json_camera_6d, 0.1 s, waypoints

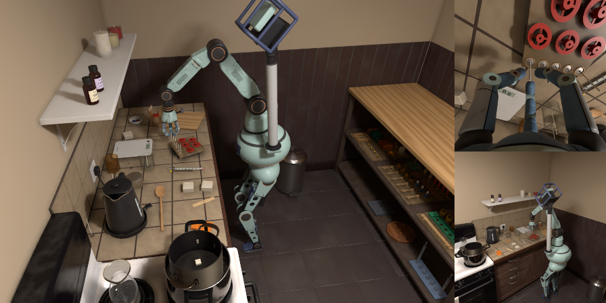R -323 -106 1936, 1 82 58, 17 57 -81, 18, tips 0 -17 147, 15 9 147, -15 9 146. Base. Camera 2034, -2 -82 -57
{"arm": {"position": [-0.323, -0.106, 1.936], "rotation": [0.986, -0.104, 0.133, 0.168, 0.566, -0.807], "gripper": 0.018, "thumb": [0.000, -0.017, 0.147], "index": [0.015, 0.009, 0.147], "middle": [-0.015, 0.009, 0.146]}, "base": [0.000, 0.000, 0.000]}

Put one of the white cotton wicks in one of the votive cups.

{"arm": {"position": [-0.322, -0.106, 1.936], "rotation": [0.987, -0.104, 0.125, 0.162, 0.564, -0.810], "gripper": 0.017, "thumb": [0.000, -0.016, 0.147], "index": [0.013, 0.008, 0.147], "middle": [-0.014, 0.008, 0.147]}, "base": [0.000, 0.000, 0.000]}
